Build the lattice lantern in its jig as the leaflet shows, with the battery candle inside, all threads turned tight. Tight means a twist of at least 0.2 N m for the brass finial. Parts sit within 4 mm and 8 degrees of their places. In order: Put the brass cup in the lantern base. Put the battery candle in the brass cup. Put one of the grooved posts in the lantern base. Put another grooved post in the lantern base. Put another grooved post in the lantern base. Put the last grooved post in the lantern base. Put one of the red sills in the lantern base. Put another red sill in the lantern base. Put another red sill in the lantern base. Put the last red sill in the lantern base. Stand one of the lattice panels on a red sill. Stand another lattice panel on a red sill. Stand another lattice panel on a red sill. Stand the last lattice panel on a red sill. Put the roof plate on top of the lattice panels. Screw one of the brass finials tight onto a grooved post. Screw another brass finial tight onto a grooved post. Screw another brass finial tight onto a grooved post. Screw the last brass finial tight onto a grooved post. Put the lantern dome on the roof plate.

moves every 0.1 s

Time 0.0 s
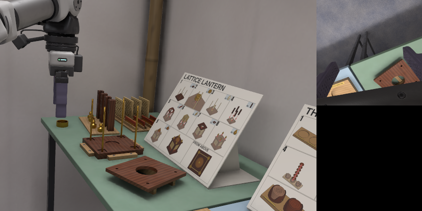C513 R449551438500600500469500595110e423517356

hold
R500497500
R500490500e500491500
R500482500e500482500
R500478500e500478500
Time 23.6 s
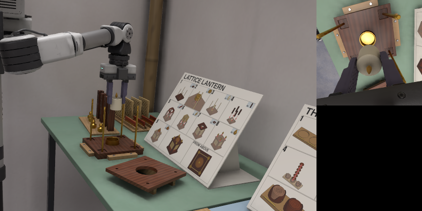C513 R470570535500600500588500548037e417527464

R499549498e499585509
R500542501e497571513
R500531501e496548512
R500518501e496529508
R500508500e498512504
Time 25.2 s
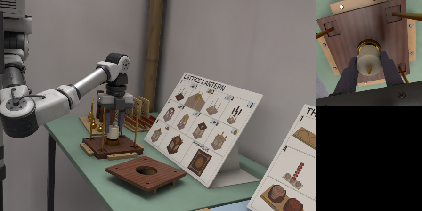C513 R470592535500600501587500549037e414568473

R500505500e498508503
R500503500
hold
R500501500
hold
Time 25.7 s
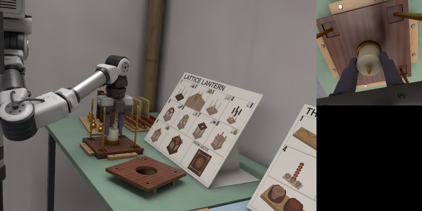C513 R470594535500600501587500549037e413570474

hold
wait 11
R500501500
R500502500
R500503500e500504500
R500503500e500505500
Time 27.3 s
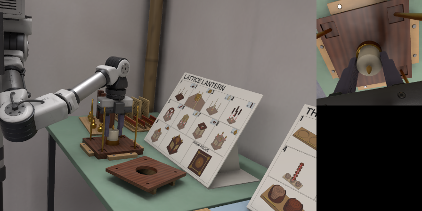C513 R470595535500600501587500549037e413571474

R500504500e500505500
R500504500e500504500
R500503500e500504500
R500502500
hold
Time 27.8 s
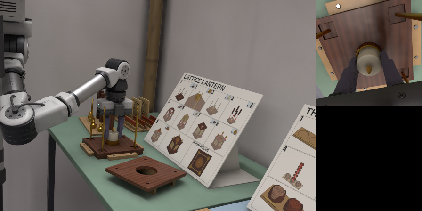C513 R470597535500600501587500549037e413573474

hold
hold
R500500500500500500521
hold
hold
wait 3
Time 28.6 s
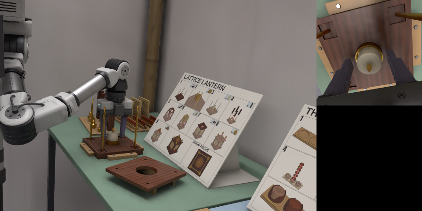C513 R470597535500600501587500549058e413573474

R500496500e502494497
R500486500e505482492
R500475500e509467487
R500466499e510455485
R500463499e508448486
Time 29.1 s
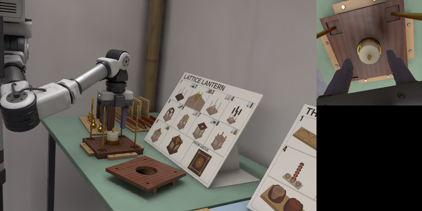C513 R470587535500600501587500549058e417560469

R500463500e505446488
R500469500e502450491
R500477500e500462494
R500486500
R500494500
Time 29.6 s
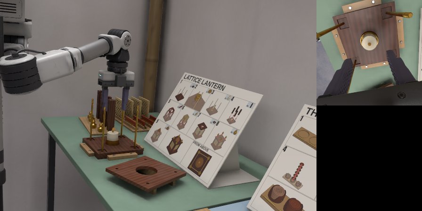C513 R470572535500600501587500549058e418538465

hold
hold
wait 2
R500498500e500498500
R500492500e500492500
R500484500e500484500
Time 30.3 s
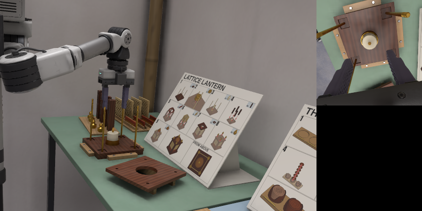C513 R470570535500600501587500549058e418536465

R500479500e500479500
R500480500e500480500
R501486500e500485500
hold
R500499500
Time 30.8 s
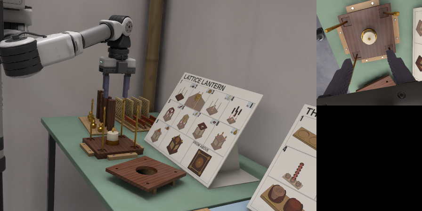C513 R470562535500600501587500549058e418527465

hold
hold
hold
hold
Re503513503
Re506524506
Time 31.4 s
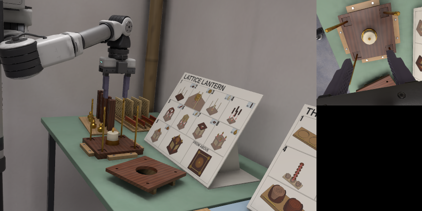C513 R470562535500600501587500549058e418530465

Re506527507
hold
hold
hold
B499500497
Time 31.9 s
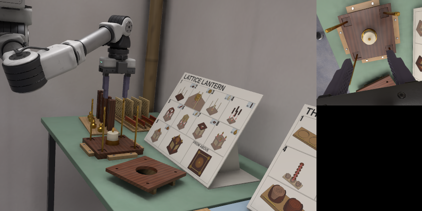C513 R470562535500600501587500549058e420537467

B495501486
B490503469
B485504453
B481505442
B479506437
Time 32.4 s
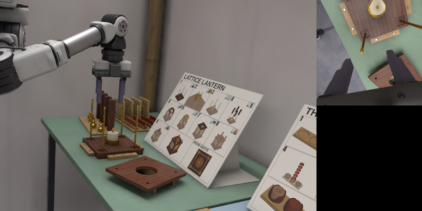C513 R467562510500600501594500535058e409536454

B479506437
B481505441
B485504451
B489503465
B494502482
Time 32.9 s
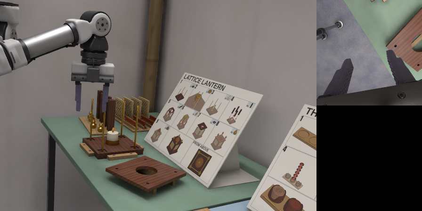C513 R458562482500600501599500517058e390537435

hold
hold
hold
hold
hold
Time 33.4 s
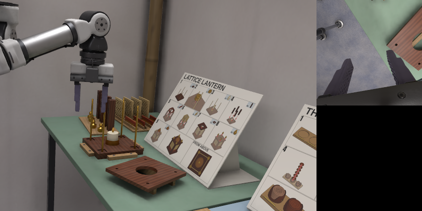C513 R458562482500600501599500517058e389536435

hold
R500500502500500500482
R500497511500499500500e505488499
R500495523e508474497
R500496537500498500500e515461498
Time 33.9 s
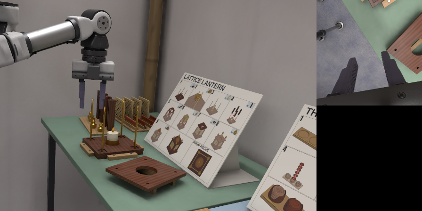C513 R458561489500600501598500518040e391531434

R500498548500497500500
R500499554500497500500e530445507
R500499555500497500500e535448511
R499499555500497500500e544473516
R500500556501497500500e549489520
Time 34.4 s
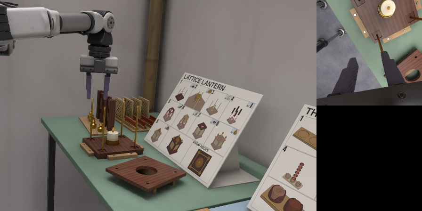C513 R458560518500600500597500524040e410510440

R501500555501497500500
R501499555501497500500
R500499555500497500500
R500500555500496500500
R500500556501496500500
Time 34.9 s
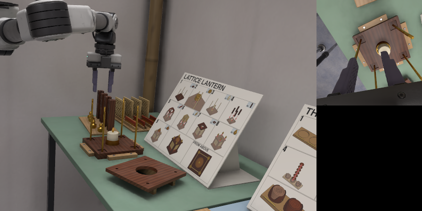C513 R457560549500600500595500530040e437504458

R500500555500497500500
R500500555500497500500
R500500555500497500500
R500500555501497500500
R500502554501497500500
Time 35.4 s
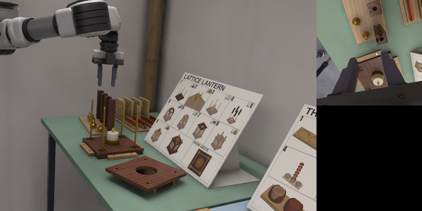C513 R457560579499600500594501535040e456500486

R500511550500497499500
R500519543500497499500
R500523527
R500521511
R501513502
